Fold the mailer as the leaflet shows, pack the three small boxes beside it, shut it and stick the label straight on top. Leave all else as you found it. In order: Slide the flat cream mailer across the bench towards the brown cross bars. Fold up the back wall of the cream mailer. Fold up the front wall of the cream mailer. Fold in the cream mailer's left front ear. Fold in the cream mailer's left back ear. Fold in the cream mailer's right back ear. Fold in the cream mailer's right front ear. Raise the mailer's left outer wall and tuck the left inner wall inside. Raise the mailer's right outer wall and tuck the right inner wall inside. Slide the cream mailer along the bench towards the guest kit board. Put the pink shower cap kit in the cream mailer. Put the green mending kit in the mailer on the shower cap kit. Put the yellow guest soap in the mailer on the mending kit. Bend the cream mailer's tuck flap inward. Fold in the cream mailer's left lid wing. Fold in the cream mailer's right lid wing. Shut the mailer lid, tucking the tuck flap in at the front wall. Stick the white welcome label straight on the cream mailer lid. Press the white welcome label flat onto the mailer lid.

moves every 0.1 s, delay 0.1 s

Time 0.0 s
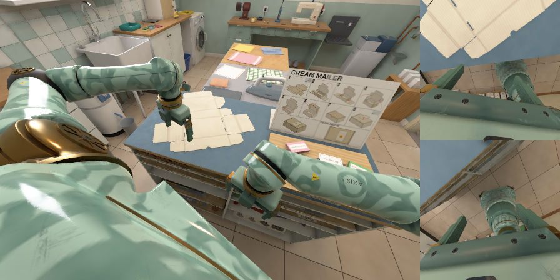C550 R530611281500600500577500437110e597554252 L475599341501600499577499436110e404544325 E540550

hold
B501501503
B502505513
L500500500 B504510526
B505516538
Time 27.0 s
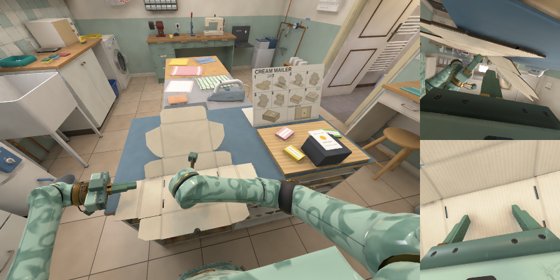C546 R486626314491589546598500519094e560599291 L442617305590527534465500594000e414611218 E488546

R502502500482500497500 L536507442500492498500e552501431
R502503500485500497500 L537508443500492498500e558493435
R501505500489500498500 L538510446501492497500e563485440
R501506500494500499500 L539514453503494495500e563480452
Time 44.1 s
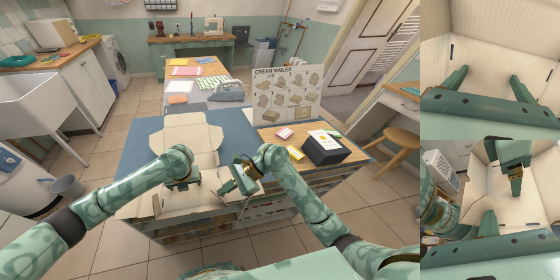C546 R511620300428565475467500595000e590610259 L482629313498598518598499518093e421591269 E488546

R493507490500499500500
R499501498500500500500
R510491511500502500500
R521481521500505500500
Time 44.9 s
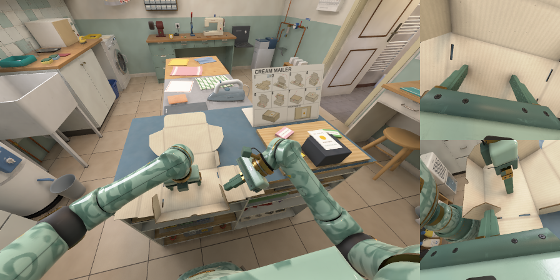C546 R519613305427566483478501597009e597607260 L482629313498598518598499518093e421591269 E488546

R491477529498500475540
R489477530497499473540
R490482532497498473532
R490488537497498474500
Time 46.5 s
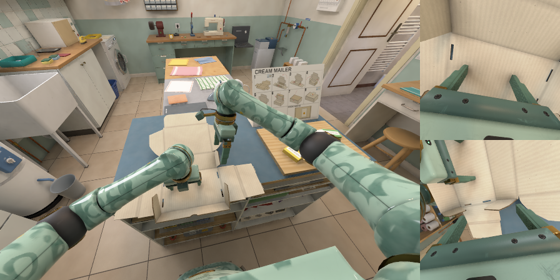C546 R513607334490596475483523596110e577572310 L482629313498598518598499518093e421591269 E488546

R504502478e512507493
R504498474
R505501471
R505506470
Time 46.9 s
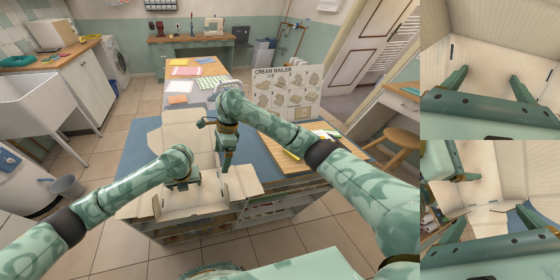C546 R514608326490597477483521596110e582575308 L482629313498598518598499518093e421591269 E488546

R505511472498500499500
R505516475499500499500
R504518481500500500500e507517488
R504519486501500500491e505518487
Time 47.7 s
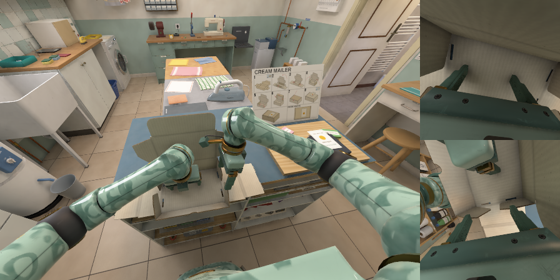C546 R516611313488598485483512598080e589580302 L482629313497598518598499518093e421591270 E488546

R499516508506499500500
R499514507508499501478
R499515506508500501500
R499512503506500500500
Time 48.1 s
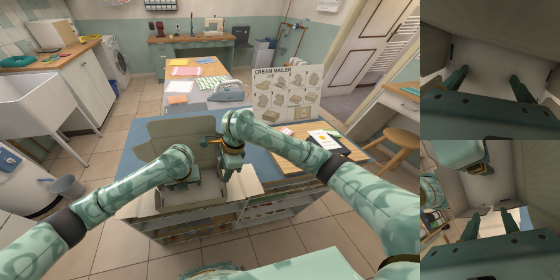C546 R516613316487599492482505598038e589583301 L482629313497598518598499518093e421591270 E488546

R500511502
R500511501
hold
hold
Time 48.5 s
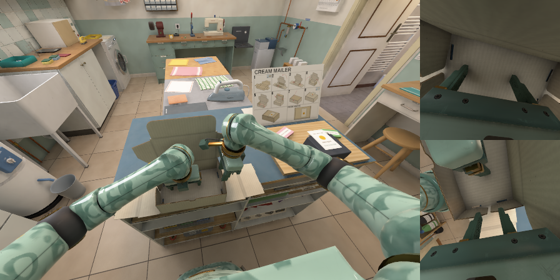C546 R515614317486599498483499598037e589584300 L482629313497598518598499518093e421592270 E488546

R501510500500500500508 L499488499497500500500
R501509500500500500514 L497467498495500499460
R502510500500500499500 L487454496495501495460
R502512500500500499500 L475457491494501490460e464477500
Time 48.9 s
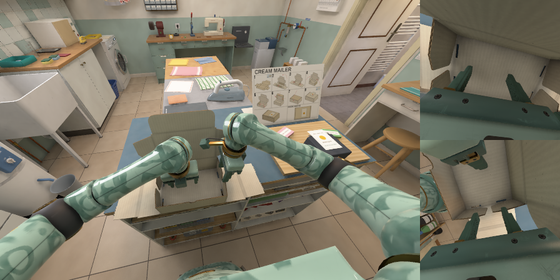C546 R515613317485599500483498598049e589584299 L481620312499599515598499517060e419587273 E488546

L464463486493501486460e455486483
L457470482493501484460e451492469
L452485478497500485486e452503453
L450500475502499487500e456513438
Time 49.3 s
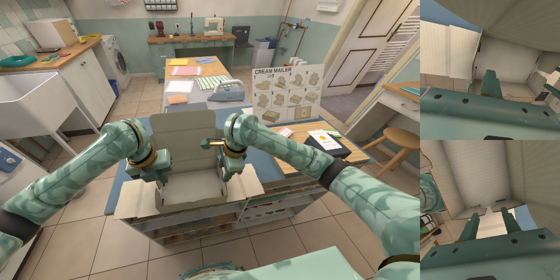C546 R516613317485599501483497598049e590584299 L466606306519598507597480516000e402581267 E488546

L448510473505499490500e463516426
L447513472506499491500e469511419
R501512499 L448514472506499491500e476504416
L448515472506500491500e483498416
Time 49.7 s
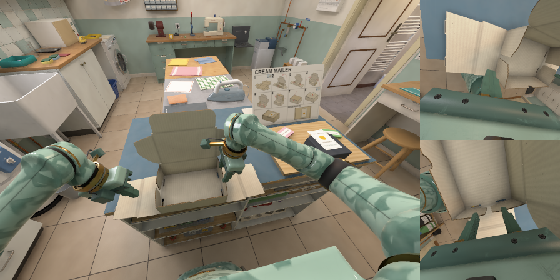C546 R516613317485599501483497598049e590584299 L445610295534593514592464516000e387586238 E488546

L449516473507500491500e494496419
L453519475508499491500e508502426
L463528481511498492500e529519436
L474539486513497494500e547533448
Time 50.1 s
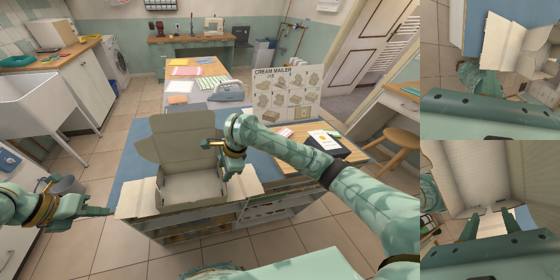C546 R516613317485599501483497598049e590584299 L424617284546585525586450512000e384586205 E488546

L488545493510497496500e547533469
L499543499e535526489
L507528505e520516501
L511512507e510509505
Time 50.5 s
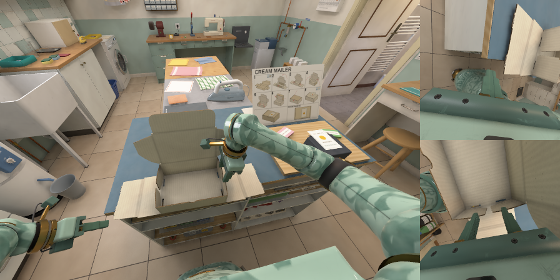C546 R516613317485599501483497598049e590584299 L420634282550579536583444508000e401598191 E488546

L512503508
L512499507
L510491505499500497500
L509482504497501493500
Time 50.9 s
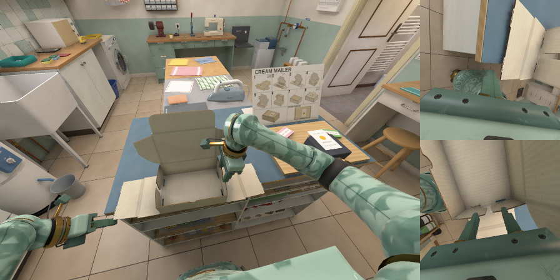C546 R516613317485599501483497598049e590584299 L425635284550579536583444508000e403601193 E488546

L510472505495504489500
L514466506493506486540e472485523
L521462508491507487540e471483531
L526461509489507491540e472481536
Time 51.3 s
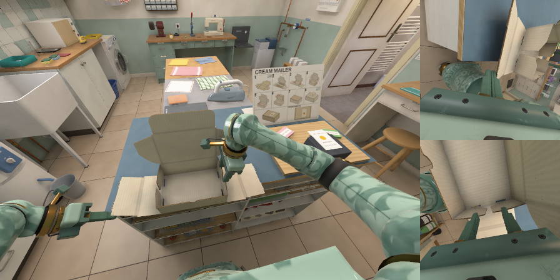C546 R516613317485599501483497598049e590584299 L429623286564573527573433508015e395596199 E488546

L529463509490505495535e477482537
L534467510493503497540e487489536
L539473511496502499500e496498533
L541479511e504504531
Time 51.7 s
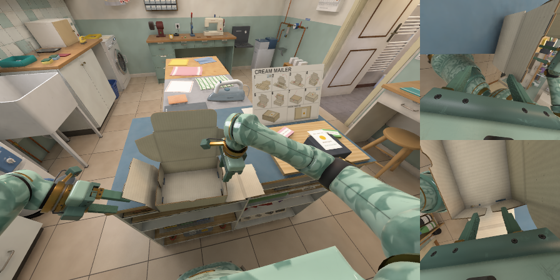C546 R516613317485599501483497599049e590584299 L442608289569571513570430512079e385589213 E488546

L540490511e511511529
L539499512501500500500e517515527
L535508514502499503500e521517524
L530513516503499506493e522516523
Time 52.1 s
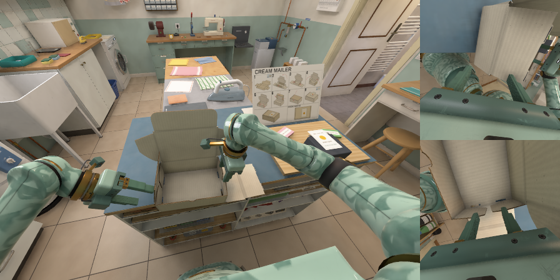C546 R516613317485599501483497598049e590584299 L458605293568572513571431511079e389593226 E488546

L520514520506499514500e519510526
L509513525510497522494e516504531
L502510528513495527500e515500533
L498510528513494529495e516499534
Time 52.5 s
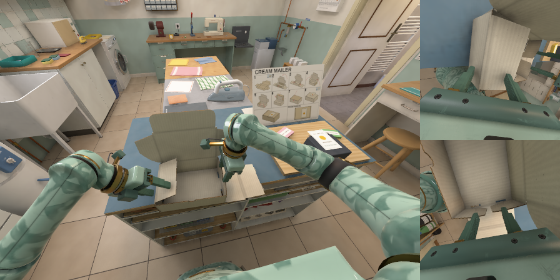C546 R516613317485599501483497598049e590584299 L465610302549584523585448507066e397597238 E488546

L495509528513492530500e520498533
L494510527512491530496e523500530
L492514525511490527500
L491518522510491522490
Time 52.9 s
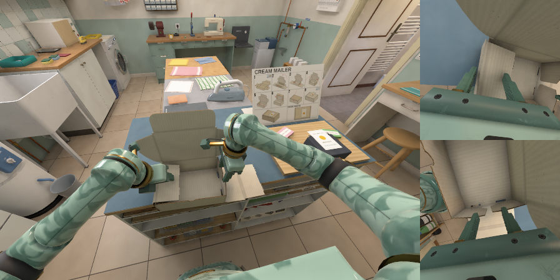C546 R516613317485599501483497598049e590584299 L464614313509590542598486511058e404596251 E488546

L491522515507495513500
L491523508503498505500
L493516503
L497507501500500500500
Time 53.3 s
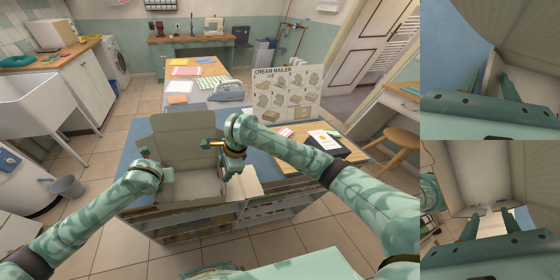C546 R516613317485599500483497598049e590584299 L461622318491587549598500517048e409598252 E488546

hold
hold
L497501500500500500480
L495500500500500500461
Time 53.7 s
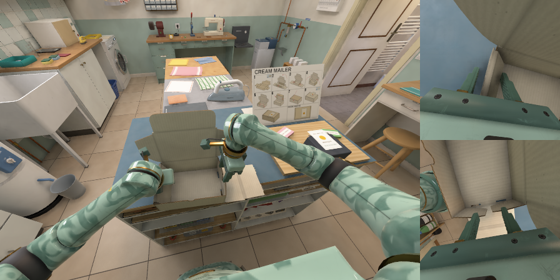C546 R516613317485599500483497598049e590584299 L460623318491586550598500517048e408598252 E488546

L493498500
L491500500499499501490
L496501500499499502494
L497499501499499502488
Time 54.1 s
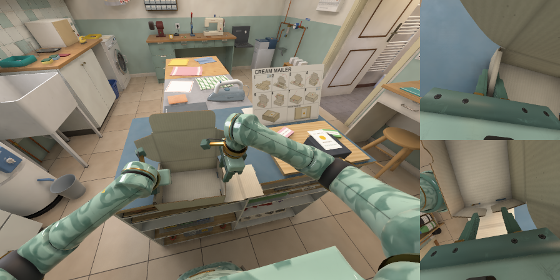C546 R516613317485599500483497598049e590584299 L458622317493586550599498517011e406598250 E488546

hold
hold
hold
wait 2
R499511499499500499500 L497507501499497501504
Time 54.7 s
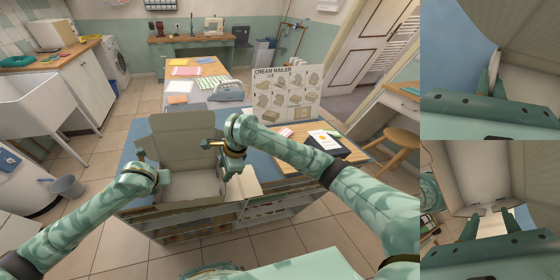C546 R516613317485599501483497598050e590584299 L458622317493586550599499515009e405598250 E488546

R499512499499500499495 L497513501
L497513501
L497515501499497502500
R500511500 L497517501
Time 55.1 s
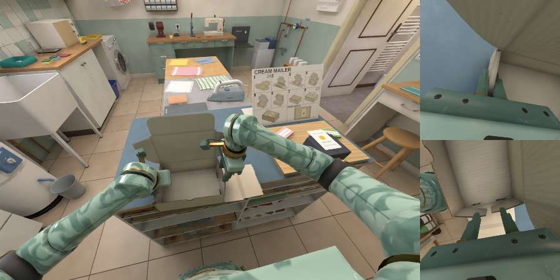C546 R516613317485599501483497598043e589585299 L458623317494586550599499515009e405598250 E488546

R500511500499500499494 L497518502499497501504
R500512500 L497520502
L497521501499497501504
L497521501
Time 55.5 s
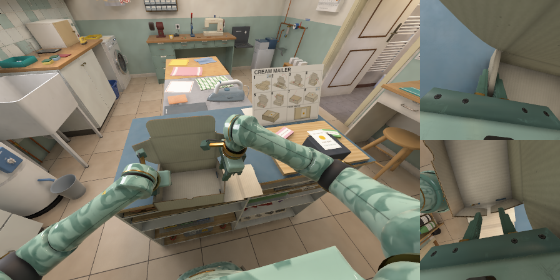C546 R516614317485599501483496598037e589585299 L458624318494586551599499515010e405598250 E488546

hold
L497516501
hold
R500508500499501499495 L497515501
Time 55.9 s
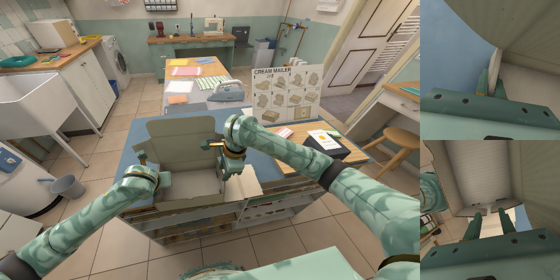C546 R516614317485599501483497598037e589585299 L458625318493586551599499515009e405598249 E488546

R501498500498506499500e501498502 L497511501
R504488499496513499495 L497508501
R507485500493525501500 L497504501
R510490502491535502495 L498501501
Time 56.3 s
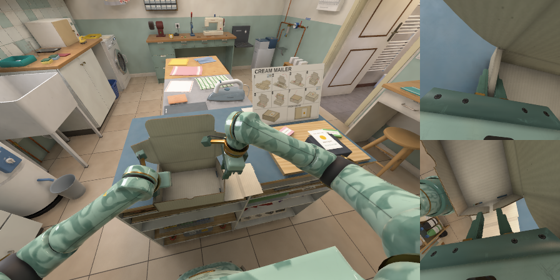C546 R517610316485599500496500600029e590583300 L458625317492586551599499516009e405598248 E488546

R511496503490540502500e516490497 L498500500498498501500
R511497502490541501495e515492496 L498500500499497501500
R511498501490541502500e516492495
R512497502490541502495e518492494
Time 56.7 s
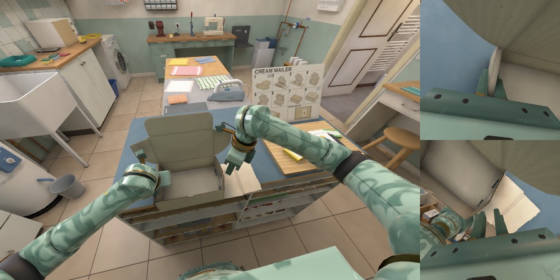C546 R522609317481598495550514585019e597577299 L457625317491586550598500519009e406598249 E488546

R512497503490541502500e518492493
R512498502490541502496e519493491
R517500499492537504500e524495485
R524504497494530506497
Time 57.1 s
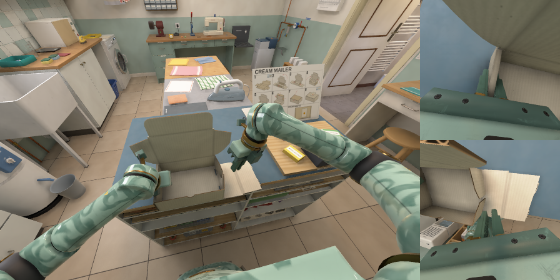C546 R527607318475597494588526540009e605574297 L457625317491586550598500519009e406599248 E488546

R537511491498519510500
R548518485502509513497
R552520482505503514500
R549520483505501514500
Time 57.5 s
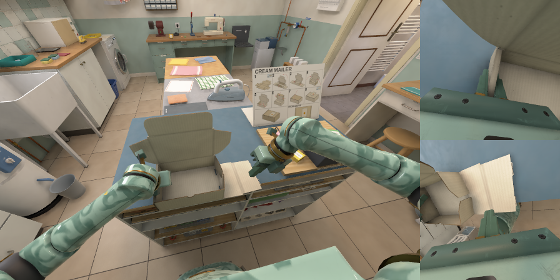C546 R543612314459591500590540518000e624571279 L457625317491586550598500519009e406599248 E488546

R540526487507501513500
R531534493511502513500
R520540497511502510500
R509544499507502506500
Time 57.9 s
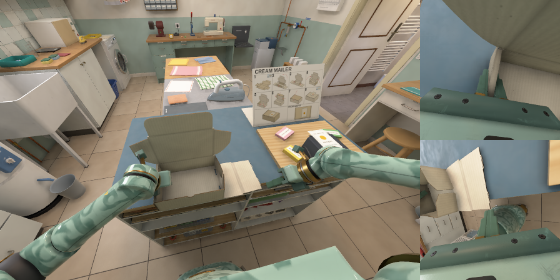C546 R559624310443582512582553522000e638547262 L457625317491586550598500519009e406599249 E488546

R497537499
R490520500
R487505502
R487501502
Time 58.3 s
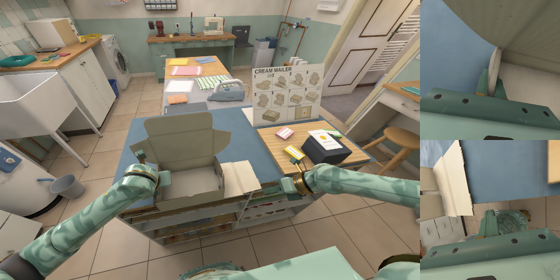C546 R557636310440579516580556523000e637557259 L457625317491586550598500519009e406599248 E488546

R488496501499500501500
R490486500497500504500
R491476499493498507500
R489469499489495510500
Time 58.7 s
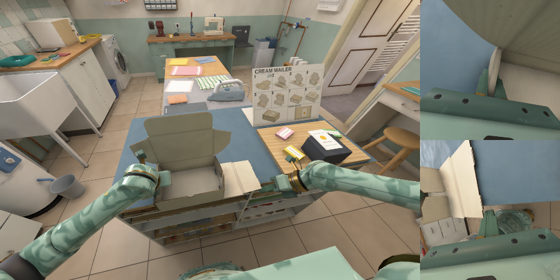C546 R553633310438577513578559521000e636560259 L457625317490586550598500519009e406599249 E488546

R482464499487493510540 L501501499499500500500
R476461500486493506540 L501501499
R471462499488494502540
R466464497491495500526
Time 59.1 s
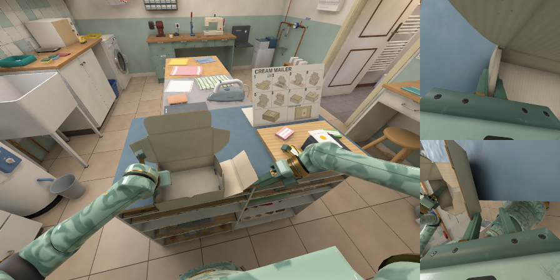C546 R546618310430571494570570516053e635561263 L457625317490586549598500520009e406599248 E488546

R462469495494497500525
R459475494
R458484494
R458493495501500500500
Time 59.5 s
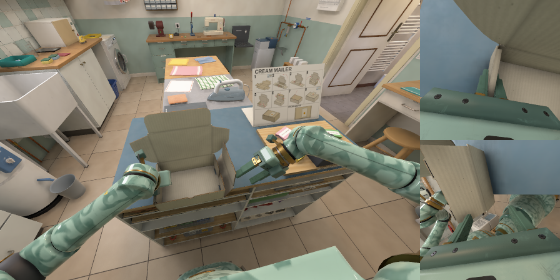C546 R530606308431571486569571514080e628569272 L457625317490587549598500520009e406599249 E488546

R460503498502500499500
R464511501504500497500
R471514506508501492495
R479513514515502486500e468514522
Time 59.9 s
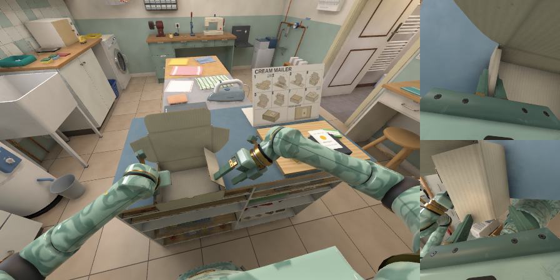C546 R514608307433574489572567517080e617579281 L457625317490586549598500520009e406599249 E488546

R486511521520504481500e466509524
R491510525522506478495
R494509527523507477500
R495509527523509476495
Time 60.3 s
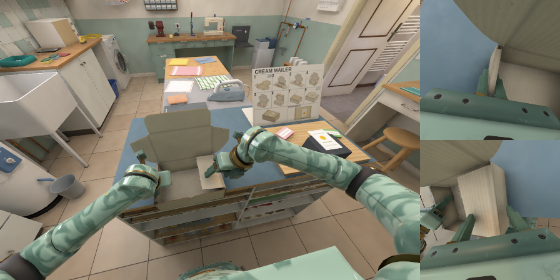C546 R508613316456589515588539527070e603583292 L457625317490586550598500520009e406599249 E488546

R497510526522510478500
R499514524520510481495
R503519520514507487500
R506523513508504493495
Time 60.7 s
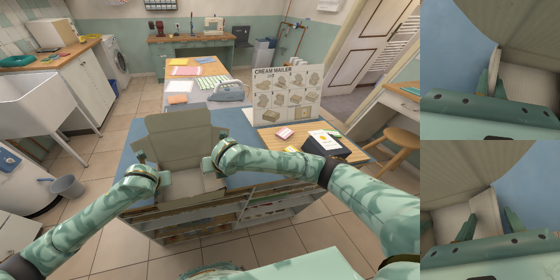C546 R507618326486588545598504521060e587584300 L457625317490586550598500520009e407599249 E488546

R506520506
R504511501501500500495
hold
R501501499499500500497
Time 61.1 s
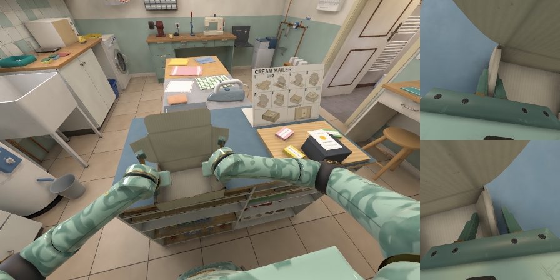C546 R509624329490586549598500519051e586586298 L457625317490586550598500520009e406599248 E488546

hold
hold
R502499501500500500480
R505498501500500500461
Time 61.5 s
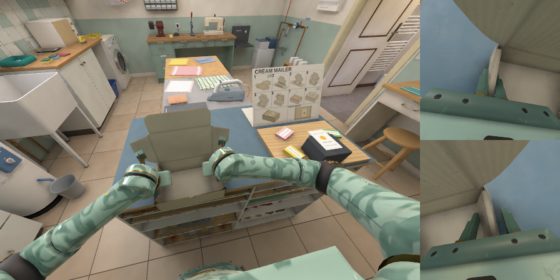C546 R509624329490587549598501519034e586586298 L458625317491586549598499520009e406599248 E488546

R508498502
R508500502500500498491
R504498502501501498495
R503498501501501499495
